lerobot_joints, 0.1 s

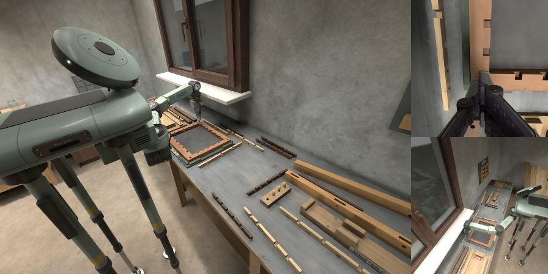R joints -78 98 86 69 85 96 98, 682 433 70, 2 2 -100, -100 -1 -2, 0. Torso joints 565. Base. Camera 89 -717 672, 41 75 -52, 84 -54 -12
{"j1.pos": -78.1, "j2.pos": 98.4, "j3.pos": 85.9, "j4.pos": 68.8, "j5.pos": 84.6, "j6.pos": 96.0, "j7.pos": 98.0, "grip.pos": 0, "t1.pos": 564.6, "forward.pos": 0.0, "left.pos": 0.0, "turn_left.pos": 0.0}

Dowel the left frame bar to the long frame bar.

{"j1.pos": -77.9, "j2.pos": 96.4, "j3.pos": 87.4, "j4.pos": 68.5, "j5.pos": 85.1, "j6.pos": 94.9, "j7.pos": 98.4, "grip.pos": 0, "t1.pos": 562.9, "forward.pos": 0.0, "left.pos": 0.0, "turn_left.pos": 0.0}
